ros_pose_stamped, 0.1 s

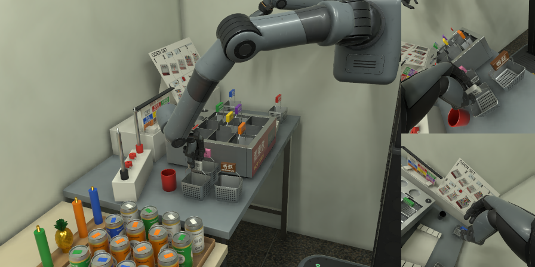R 545 -388 415, 0 -1 -100, 100 0 0, 27, tips 17 25 124, 25 68 124, 6 68 125, -13 40 66. L 532 251 128, -1 0 -100, 5 100 0, 19, tips 17 -29 124, 25 -64 125, 6 -64 125, -13 -40 67. Base. Camera 3 1278 741, 40 -82 -40, -91 -42 -5
right_pose: {position: {x: 0.5448, y: -0.3880, z: 0.4146}, orientation: {x: 0.707, y: 0.708, z: -0.004, w: 0.002}}
right_gripper: {position: 0.0271}
right_thumb: {thumb_x: 0.0171, thumb_y: 0.0249, thumb_z: 0.1235}
right_index: {index_x: 0.0255, index_y: 0.0685, index_z: 0.1244}
right_middle: {middle_x: 0.0056, middle_y: 0.0685, middle_z: 0.1247}
right_ring: {ring_x: -0.0131, ring_y: 0.0402, ring_z: 0.0664}
left_pose: {position: {x: 0.5321, y: 0.2510, z: 0.1281}, orientation: {x: -0.026, y: -1.000, z: -0.002, w: 0.003}}
left_gripper: {position: 0.0188}
left_thumb: {thumb_x: 0.0167, thumb_y: -0.0291, thumb_z: 0.1237}
left_index: {index_x: 0.0251, index_y: -0.0644, index_z: 0.1247}
left_middle: {middle_x: 0.0056, middle_y: -0.0644, middle_z: 0.1247}
left_ring: {ring_x: -0.0131, ring_y: -0.0401, ring_z: 0.0667}
base: {forward: 0.0000, left: 0.0000, turn_left: 0.000}

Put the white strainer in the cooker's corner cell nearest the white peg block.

right_pose: {position: {x: 0.5439, y: -0.3876, z: 0.4145}, orientation: {x: 0.707, y: 0.708, z: -0.004, w: 0.002}}
right_gripper: {position: 0.0272}
right_thumb: {thumb_x: 0.0171, thumb_y: 0.0247, thumb_z: 0.1236}
right_index: {index_x: 0.0254, index_y: 0.0684, index_z: 0.1244}
right_middle: {middle_x: 0.0056, middle_y: 0.0693, middle_z: 0.1246}
right_ring: {ring_x: -0.0132, ring_y: 0.0401, ring_z: 0.0666}
left_pose: {position: {x: 0.5319, y: 0.2519, z: 0.1250}, orientation: {x: -0.026, y: -1.000, z: -0.002, w: 0.001}}
left_gripper: {position: 0.0099}
left_thumb: {thumb_x: 0.0167, thumb_y: -0.0341, thumb_z: 0.1237}
left_index: {index_x: 0.0251, index_y: -0.0594, index_z: 0.1247}
left_middle: {middle_x: 0.0056, middle_y: -0.0594, middle_z: 0.1247}
left_ring: {ring_x: -0.0131, ring_y: -0.0402, ring_z: 0.0668}
base: {forward: -0.0001, left: 0.0000, turn_left: 0.000}
